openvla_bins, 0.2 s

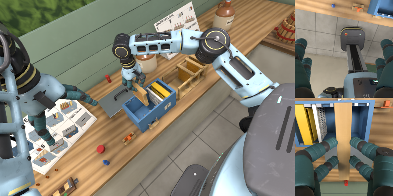R -55 -62 695, 16 56 81, -75 60 -27, 16, tips 19 -16 130, 19 16 131, -19 16 131, -19 -16 131. L -200 47 368, 15 57 81, 64 -68 36, 112, tips 19 66 131, 19 -66 131, -19 -66 131, -19 66 131. Base. Camera 1673, -15 -57 -81

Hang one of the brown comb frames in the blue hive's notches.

115 145 129 128 128 128 4 128 128 128 128 128 128 128 128 128 128 128 128 128 128 128 128 128 128 255 128 128 128 128 128 128 128 128 128 128 128 128 128 128 128
